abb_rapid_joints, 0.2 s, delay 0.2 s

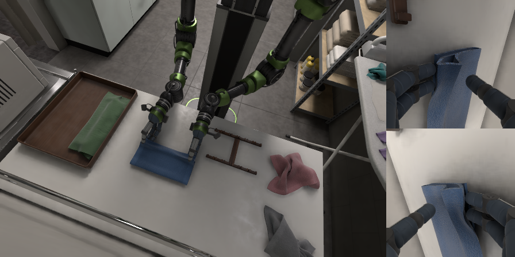R joints -12 -14 105 -81 -23 -99, 575 -202 893, 73 -14 -67, -66 13 -74, 36, tips 0 -27 145, 12 26 146, -12 26 146. L joints -38 -3 96 -84 -38 -96, 577 -2 892, 74 0 -67, 67 0 74, 37, tips 0 27 146, 12 -26 146, -12 -26 146. Torso joints 649. Base. Camera 862 32 1628, -48 -8 -87, -32 94 9
T_ROB_R: MoveAbsJ [-11.8,-13.8,105.5,-81.2,-23.0,-98.5], vmax, fine, tool0;
T_ROB_R: g_MoveTo 36.4;
T_ROB_R: Set_thumb [0.0,-27.3,145.2];
T_ROB_R: Set_index [11.5,26.0,146.3];
T_ROB_R: Set_middle [-11.5,26.4,146.3];
T_ROB_L: MoveAbsJ [-38.2,-3.4,95.6,-84.0,-38.2,-96.0], vmax, fine, tool0;
T_ROB_L: g_MoveTo 36.6;
T_ROB_L: Set_thumb [0.0,27.4,145.5];
T_ROB_L: Set_index [11.5,-26.2,146.5];
T_ROB_L: Set_middle [-11.5,-26.4,146.4];
Set_torso [649.1];
Set_base [0.0,0.0,0.0];

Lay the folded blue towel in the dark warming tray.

T_ROB_R: MoveAbsJ [-11.8,-14.2,106.4,-80.0,-23.1,-99.8], vmax, fine, tool0;
T_ROB_R: g_MoveTo 36.5;
T_ROB_R: Set_thumb [0.0,-27.9,145.3];
T_ROB_R: Set_index [11.5,26.1,146.3];
T_ROB_R: Set_middle [-11.5,26.1,146.3];
T_ROB_L: MoveAbsJ [-38.4,-3.8,96.5,-83.4,-38.5,-96.8], vmax, fine, tool0;
T_ROB_L: g_MoveTo 36.4;
T_ROB_L: Set_thumb [0.0,27.1,145.6];
T_ROB_L: Set_index [11.5,-26.4,146.4];
T_ROB_L: Set_middle [-11.5,-26.2,146.4];
Set_base [0.1,0.1,0.0];
